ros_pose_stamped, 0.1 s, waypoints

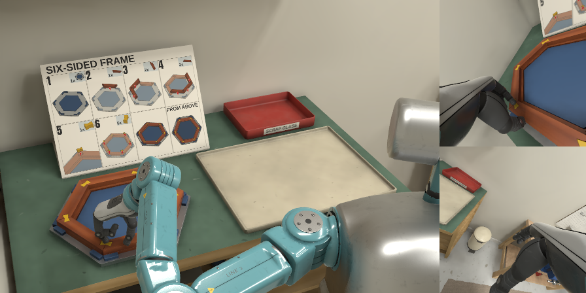R 370 -334 300, 0 0 -100, 100 0 0, 96, tips 15 -12 123, 21 106 124, 4 106 125. L 242 625 48, 0 0 -100, -14 -99 0, 18, tips 16 -24 124, 15 -70 125, 7 -44 74. Base. Camera -648 448 891, 83 -4 -56, -3 -100 3
right_pose: {position: {x: 0.3705, y: -0.3339, z: 0.2997}, orientation: {x: 0.707, y: 0.707, z: 0.000, w: 0.000}}
right_gripper: {position: 0.0960}
right_thumb: {thumb_x: 0.0150, thumb_y: -0.0120, thumb_z: 0.1231}
right_index: {index_x: 0.0212, index_y: 0.1056, index_z: 0.1243}
right_middle: {middle_x: 0.0040, middle_y: 0.1063, middle_z: 0.1253}
left_pose: {position: {x: 0.2421, y: 0.6255, z: 0.0484}, orientation: {x: -0.997, y: 0.072, z: -0.001, w: 0.002}}
left_gripper: {position: 0.0181}
left_thumb: {thumb_x: 0.0155, thumb_y: -0.0238, thumb_z: 0.1240}
left_index: {index_x: 0.0152, index_y: -0.0702, index_z: 0.1251}
left_middle: {middle_x: 0.0066, middle_y: -0.0435, middle_z: 0.0739}
base: {forward: 0.0000, left: 0.0000, turn_left: 0.000}

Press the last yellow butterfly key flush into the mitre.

right_pose: {position: {x: 0.3708, y: -0.3329, z: 0.2998}, orientation: {x: 0.707, y: 0.707, z: 0.000, w: 0.000}}
left_pose: {position: {x: 0.2414, y: 0.6264, z: 0.0450}, orientation: {x: -0.997, y: 0.072, z: -0.002, w: 0.003}}
left_gripper: {position: 0.0187}
left_thumb: {thumb_x: 0.0153, thumb_y: -0.0236, thumb_z: 0.1242}
left_index: {index_x: 0.0155, index_y: -0.0714, index_z: 0.1257}
left_middle: {middle_x: 0.0066, middle_y: -0.0436, middle_z: 0.0741}
base: {forward: -0.0002, left: 0.0002, turn_left: 0.000}
